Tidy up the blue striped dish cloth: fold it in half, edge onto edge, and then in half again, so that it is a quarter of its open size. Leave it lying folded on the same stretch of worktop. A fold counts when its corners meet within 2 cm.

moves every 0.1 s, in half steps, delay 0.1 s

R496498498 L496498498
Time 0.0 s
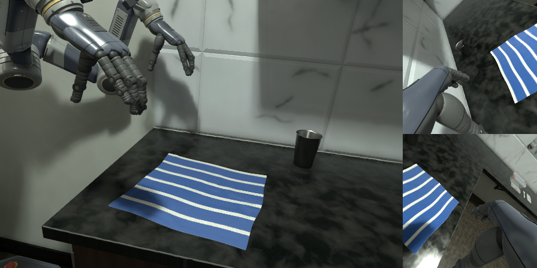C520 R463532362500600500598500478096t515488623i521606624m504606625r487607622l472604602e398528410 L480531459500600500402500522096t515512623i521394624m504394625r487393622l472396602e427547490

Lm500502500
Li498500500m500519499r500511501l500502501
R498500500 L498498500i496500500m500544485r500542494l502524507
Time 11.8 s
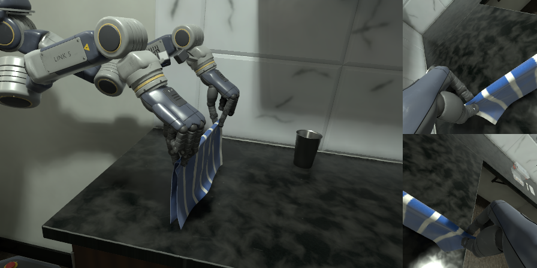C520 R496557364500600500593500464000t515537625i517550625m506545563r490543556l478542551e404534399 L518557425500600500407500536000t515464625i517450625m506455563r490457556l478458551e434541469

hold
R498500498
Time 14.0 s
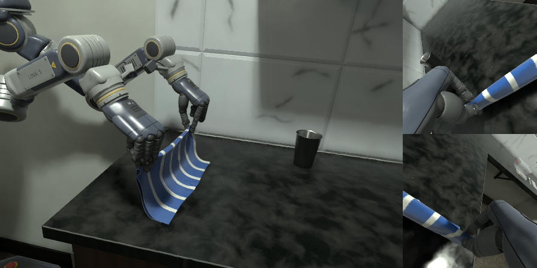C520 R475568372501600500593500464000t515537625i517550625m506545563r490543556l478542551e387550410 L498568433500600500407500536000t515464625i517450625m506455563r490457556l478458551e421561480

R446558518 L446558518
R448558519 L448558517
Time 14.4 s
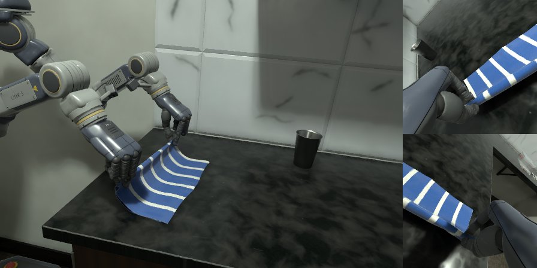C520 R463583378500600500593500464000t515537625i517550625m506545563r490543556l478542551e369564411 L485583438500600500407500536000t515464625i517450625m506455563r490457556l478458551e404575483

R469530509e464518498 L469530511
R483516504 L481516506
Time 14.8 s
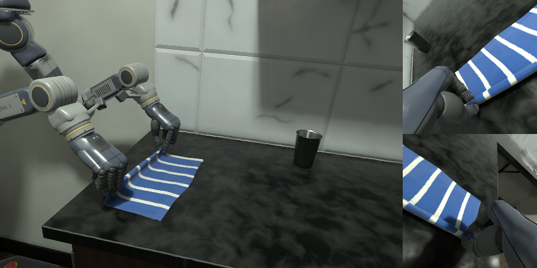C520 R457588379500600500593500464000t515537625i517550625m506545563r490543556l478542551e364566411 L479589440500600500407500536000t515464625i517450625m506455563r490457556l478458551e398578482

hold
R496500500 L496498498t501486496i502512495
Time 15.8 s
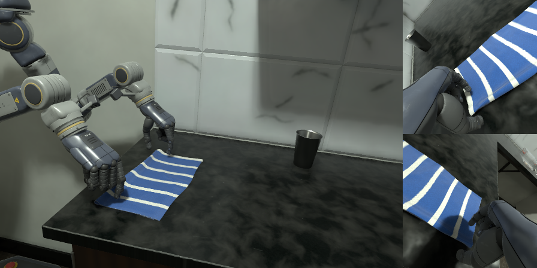C520 R452587381500600501593500464033t515514624i515580626m506543571r490540565l478539559e360568411 L475587442500600500407500536033t515487624i515420626m506457573r490460565l479461559e395580482

R487442507500472500500 L484442502500528500500m500499501
R509454511500456500500e539476508 L491452487500542498500e536474524
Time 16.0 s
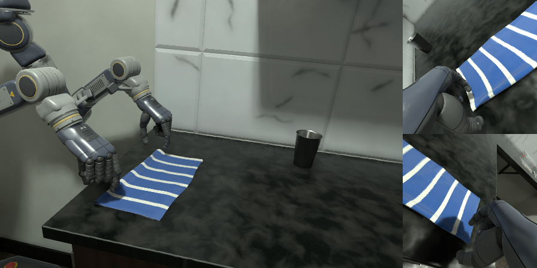C520 R450581382500600500596499471034t515513624i515580626m506543574r490540566l478539559e361566412 L472581443500600500410500543033t515487625i515420626m506456574r490460566l479461559e398578485

R532472517500446500500e552476501 L495472471500554498500e532476519
R556484526496442496500e557478492 L493484455499558494500e525482509
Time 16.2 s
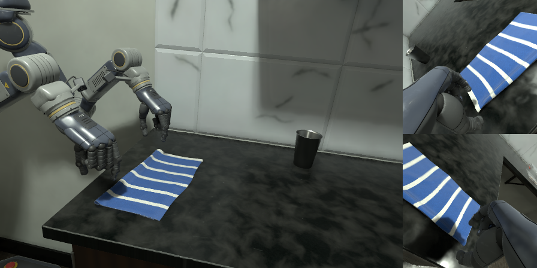C520 R451577383501600499599499483034t515513624i515580626m506543574r490540566l478539559e364565413 L472577442501600500416501554033t515487625i515420626m506456575r490460566l479461559e400576486

R571490534495440489500e558480486 L490488443497558490500
R573492536493440487500 L488492440497560486500
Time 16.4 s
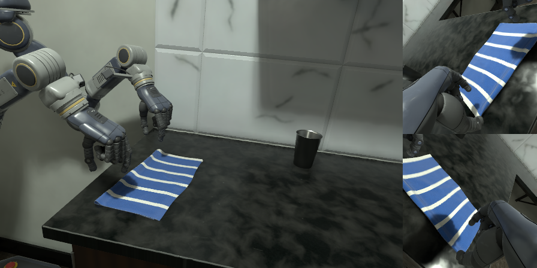C520 R457576386502600498600498505034t515513624i515580626m506543574r490540566l478539559e370562412 L471575437503600499430502571033t515487625i515420626m506456575r490460566l479461559e403574487

R569496533492440485500 L488496442500560484500
R561500533490440485500 L487500448500558484500
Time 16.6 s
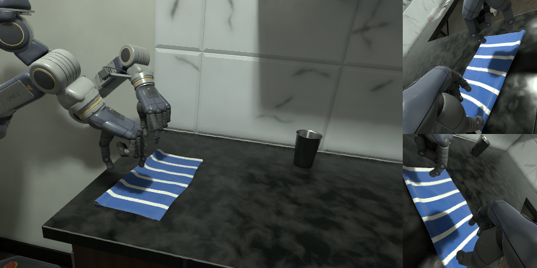C520 R467575391508600496594494533034t515513624i515581626m506543574r490540566l478539559e379560408 L470575429509600497453507588033t515487625i515420626m506456575r490460566l479461559e406572486

R553504530487440487500 L487504454502558484500
R551508530487440491500e551474473 L486506456504558484500
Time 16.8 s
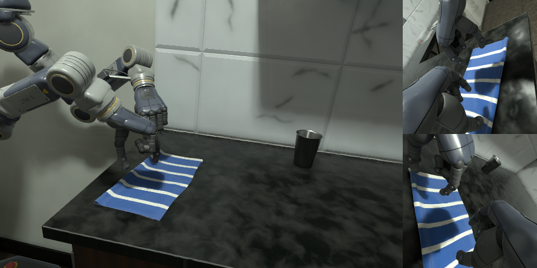C520 R474575395514599494584491554034t515513624i515581626m506543574r490540566l478539559e384558405 L469575424514599495474509596033t515487625i515420626m506456575r490460566l479461559e408571486

R549512529488442495500 L488510459505558486500
R547514527490444499500 L488516461509556491500
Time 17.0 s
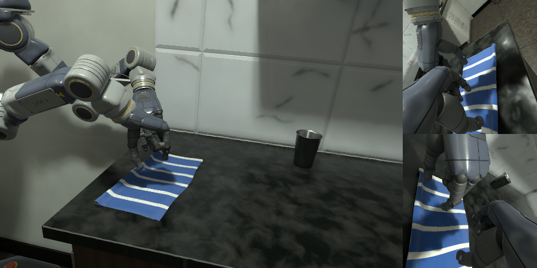C520 R480576398518598493569493572034t515513624i515581626m506543574r490540566l478539559e390554402 L468576419518598493496508600033t515487625i515420626m506456575r490460566l479461559e411569485

R542518523490446503500 L490516463509552495500
R532516517492456501500 L493514469508542497500
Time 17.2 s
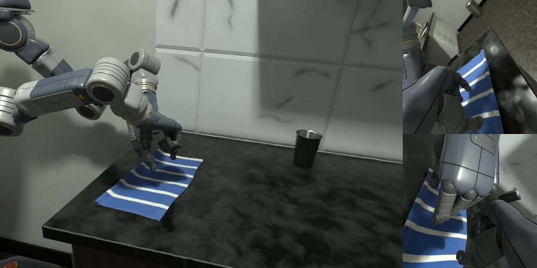C520 R486578401519598492552496585034t515513624i515581626m506543574r490540566l478539559e397550397 L467578415520598493517504598033t515487625i515420626m506456575r490460566l479461559e415566483

R521512512496470500500 L494510479506530497500
R507504507498484500500 L495504491502514498500
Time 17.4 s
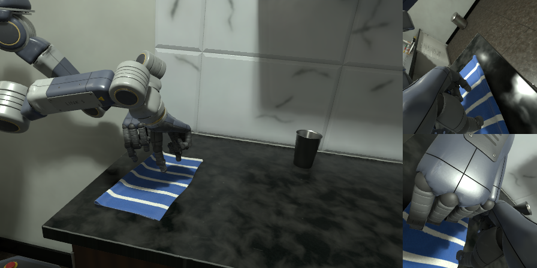C520 R489579402519598492541499591034t515513624i515581626m506543574r490540566l478539559e399548396 L467579412519598493529501596033t515487625i515420626m506456575r490460566l479461559e416565482

L494500497500504500500
hold
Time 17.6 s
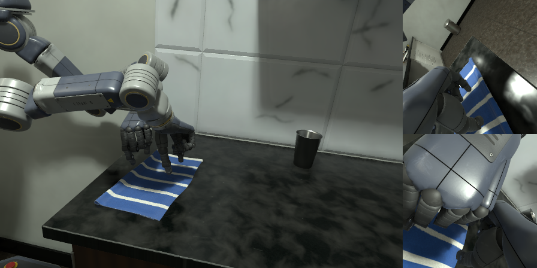C520 R490580403519598493535500594034t515513624i515581626m506543574r490540566l478539559e401546394 L467580411520598492535500594033t515487625i515420626m506456575r490460566l479461559e417564481

hold
hold
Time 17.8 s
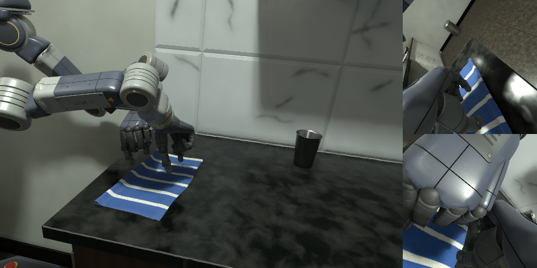C520 R490580403519598493535500594034t515513624i515581626m506543574r490540566l478539559e401546394 L466580411520598492535500594033t515487625i515420626m506456575r490460566l479461559e417564481

hold
hold
L498500500
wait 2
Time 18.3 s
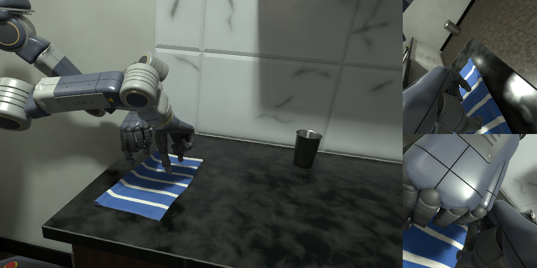C520 R490580403519598493535500594034t515513624i515581626m506543574r490540566l478539559e401546394 L467580411519598492535500594033t515487625i515420626m506456575r490460566l479461559e417564481

L498498498
hold
R496510498 L496508498
R496528496500498500500 L490528495500498500500
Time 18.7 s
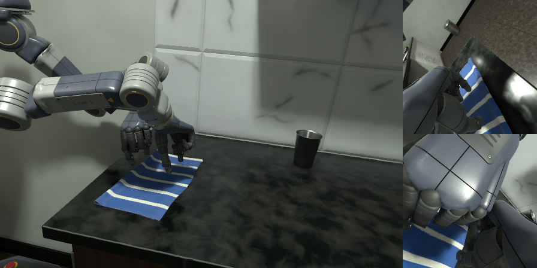C520 R490580403520598493535500594034t515513624i515581626m506543574r490540566l478539559e401547394 L467580411519598492535500594033t515487625i515420626m506456575r490460566l479461559e417565481

R495540493 L489540493500496500500
R497540494500498500500 L491540493
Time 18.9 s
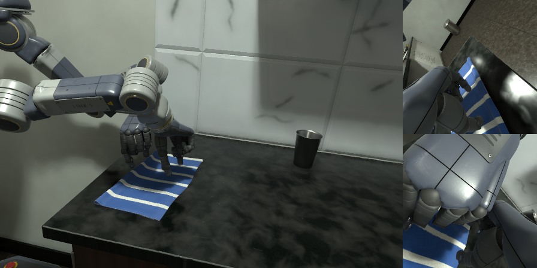C520 R490583403519598493534500594034t515513624i515581626m506543574r490540566l478539559e401548393 L466583411519598492534500594033t515487625i515420626m506456575r490460566l479461559e416566481

R496534496498498500500 L492534495
R496524498 L496524498
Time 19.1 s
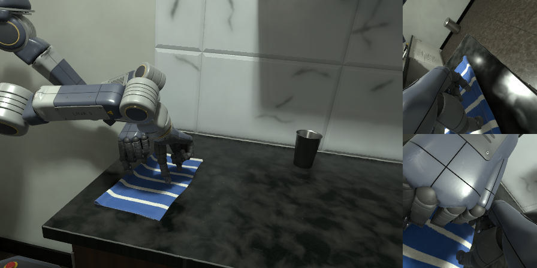C520 R490588403519598493534500594034t515513624i515581626m506543574r490540566l478539559e400549392 L465587410519598493533500594033t515487625i515420626m506456575r490460566l479461559e413568481

R498512498 L498512500
hold
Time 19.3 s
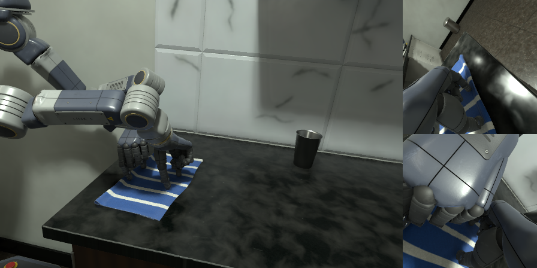C520 R490591402519598492533501594034t515513624i515580626m506543574r490540566l478539559e400550392 L465590410519598493533500594033t515487625i515420626m506456575r490460566l479461559e412569481

hold
hold
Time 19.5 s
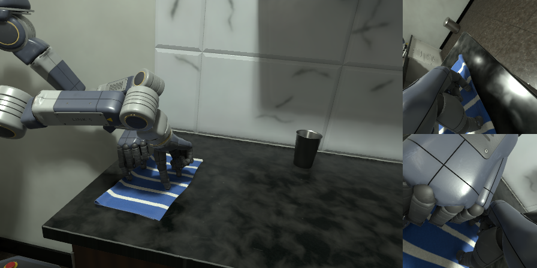C520 R490591402520598492533501594034t515513624i515581626m506543574r490540566l478539559e400550392 L465591410520598492533501594033t514486625i515420625m506456575r490460566l479461559e412569481

Rt500505500i500495500 L498504498t501495500i500505500
hold
Rt500505500i500495500 Li500505500
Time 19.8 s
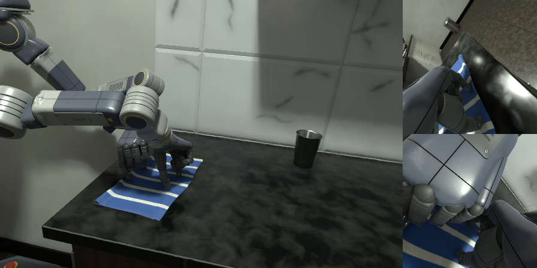C520 R490591402520598493533501594033t515513624i515580626m506543574r490540566l478539559e400550392 L465591410520598492533501594033t514486625i515420625m506456575r490460566l479461559e412569481

Rt500504500i500494500 Li500505500
Rt501504500 L498506498t500495500i500505500
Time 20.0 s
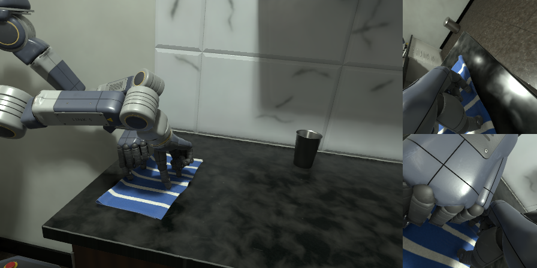C520 R490591403520598493533501594029t515517624i514578626m506543574r490540566l478539559e400550392 L465591410520598493533500594030t514485625i515423625m506456575r490460566l479461559e412569481

Ri501494500 Lt501500500i501506500
Rt501504500i501493500 Li501506500
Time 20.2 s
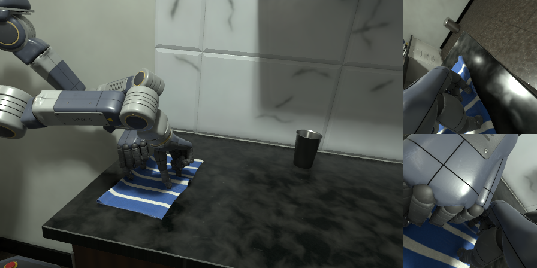C520 R490591402520598492533501594027t515518624i514576626m506543574r490540566l478539559e400550392 L465591410520598493533500594029t514485625i514424625m506456574r490460566l479461559e412569481

Rt500504500 Li501506500
R496504498t500504500i500493499 L498504500i500506500
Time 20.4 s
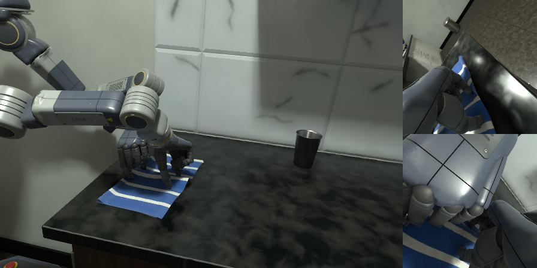C520 R490591402520598493533501594024t515520624i515575626m506543574r490540566l478539559e400550392 L465591410520598492533501594029t514486625i515426626m506456574r490460566l479461559e412569481

Rt500504500i500492499 Li500506500
Rt500504500 L500506500502498500500i500507500
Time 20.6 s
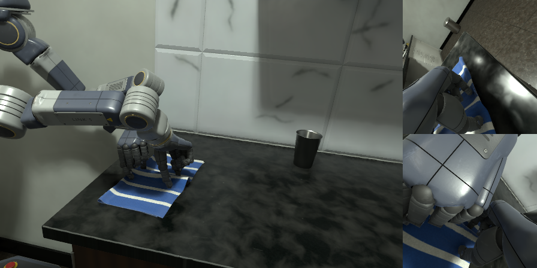C520 R490591402520598493533501594020t515522624i515571626m506543574r490540566l478539559e400550392 L465590410520598492533501594028t514486625i515429626m506456574r490460566l479461559e412570481

Rt500504500i500495500 Li501507500
Rt501504500i501495500 L498504500i501507500
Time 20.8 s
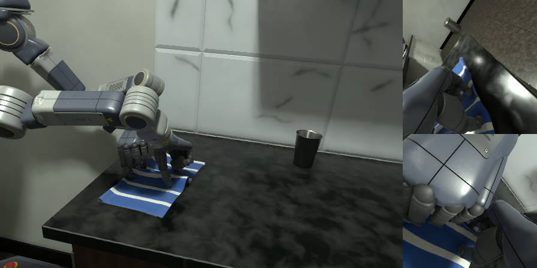C520 R490591402520598492533501594017t514524624i515568625m506543574r490540566l478539559e400550392 L465590410520598492533501594027t515486625i514431626m506456574r490460566l479461559e412570480

Rt501504500i501495500 Li501508500
Rt501505500i501494500 Li501508500
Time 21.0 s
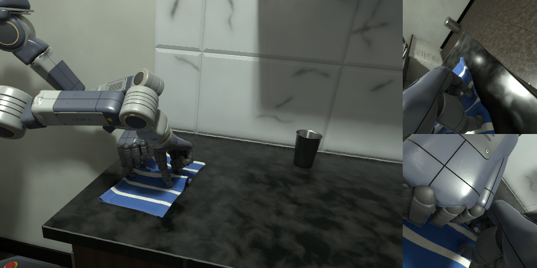C520 R490591402520598492533501594014t514526624i515567626m506543574r490540566l478539559e400550392 L465590410520598492533501595025t515486625i515435626m506456574r490460566l479461559e412570480

Rt500505500i500494500 L500506502i501508499
Rt500504500i500493500 Li501509499
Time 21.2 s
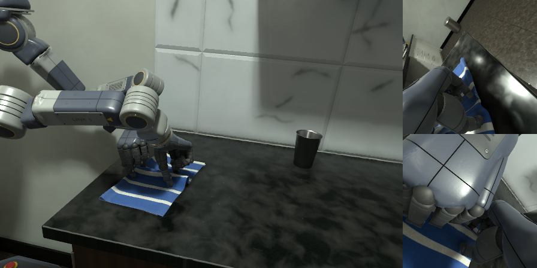C520 R490590402520598492533501594011t515528624i515565626m506543574r490540566l478539559e400550392 L465590410520598492533501595023t515485625i515438626m506456574r490460566l479461559e412570480

Rt500504500i501492499 Li501508499
Rt500504500i501491499 Li501507500
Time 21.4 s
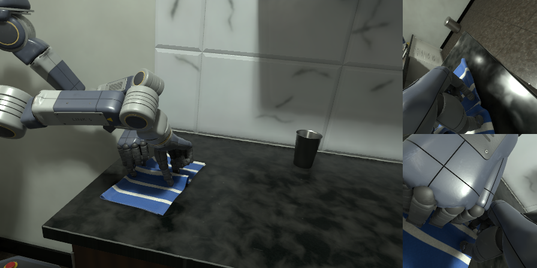C520 R490590403520598493533500594007t515531624i515563627m506543574r490540566l478539559e400550392 L465590410520598492533501595020t515485625i516443626m506456574r490460566l479461559e412570481

Rt500504500i501491499 L498506500i501506499
R496504498t500504500 Li501506499
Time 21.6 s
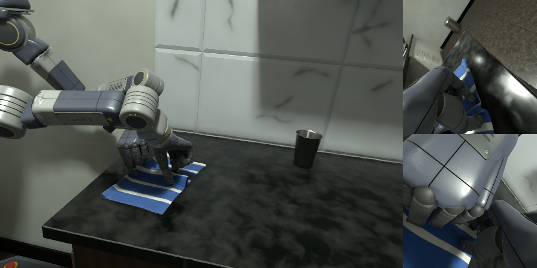C520 R490590403520598493533500594003t515533624i516559626m506543574r490540566l478539559e400550392 L465590410520598492533501595019t515485625i516446626m506456574r490460566l479461559e412570481

Rt500505500i501492499 L498504500i501505499
Rt500505500i501493499 Lt500496500
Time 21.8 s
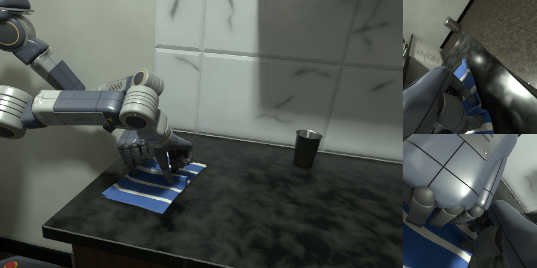C520 R490590403520598493533500594000t515535625i516556626m506543574r490540566l478539559e400550392 L465590410520598493533501595017t515485625i517449625m506456574r490460566l479461559e412570480

Rt499505500i501492498 L498504500t500491499i500504499m500500499r500500499
R498502498t500507500i501496499 Lt501485498i502508497m500500497r500500497l500500498
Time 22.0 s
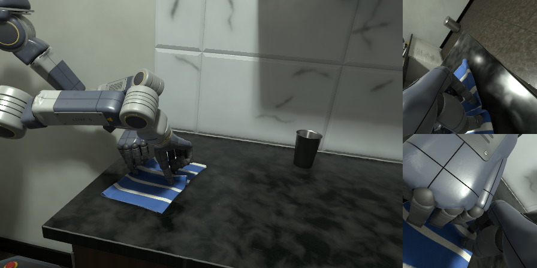C520 R490590402520598492533501594000t515537625i516554626m506543574r490540566l478539559e400550392 L465591410520598493532500595015t515485625i517452625m506456574r490460566l479461559e412570480

Rt500507498i501492498 Lt502483498i502509496l501500497
R498504496t501512496i502488496m500500498r500501498l501500498 Lm500500497r500500497
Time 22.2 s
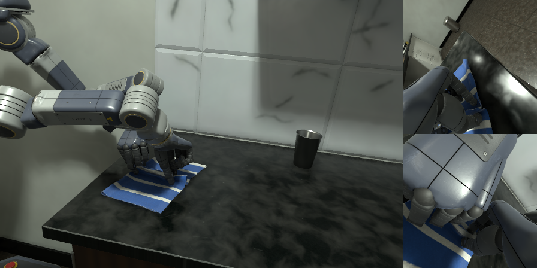C520 R490590403520598492533501594000t515537626i516554626m506543574r490540566l478539559e400550392 L465591410520598493532500595008t514479624i518454624m506456573r490460565l479461559e412570481

Rt501514495i503485495m500500497r500500497 Lt501491499i500505498m500500497r500500497l501499497
Rm500500497r500500497l501500497 Lm500500497r500500497
